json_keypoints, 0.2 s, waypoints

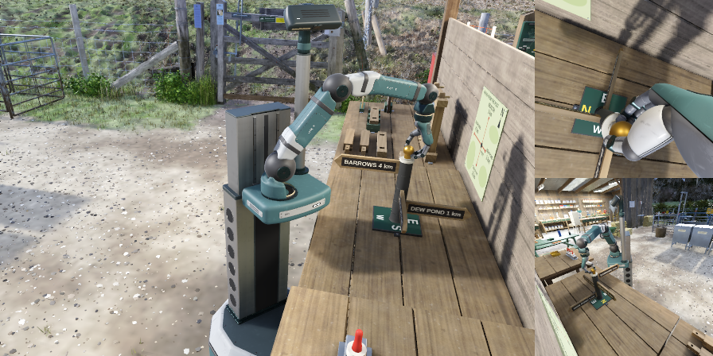R 203 530 339, -57 -16 -80, 77 23 -60, 27, tips 22 27 124, 21 66 125, 4 72 125. Base. Camera 1152 -735 931, -76 47 -44, 53 85 1
{"arm": {"points": [271.8, 549.7, 435.1, 185.1, 524.7, 352.6, 220.9, 535.6, 324.8], "thumb": [22.1, 27.4, 123.7], "index": [21.5, 66.0, 124.8], "middle": [4.0, 72.2, 124.7]}, "base": [0.0, 0.0, 0.000]}

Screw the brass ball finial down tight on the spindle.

{"arm": {"points": [275.4, 533.2, 434.3, 191.6, 525.6, 347.5, 215.3, 527.9, 329.5], "thumb": [19.4, 48.5, 116.2], "index": [20.3, 53.3, 120.8], "middle": [4.3, 59.8, 121.8]}}
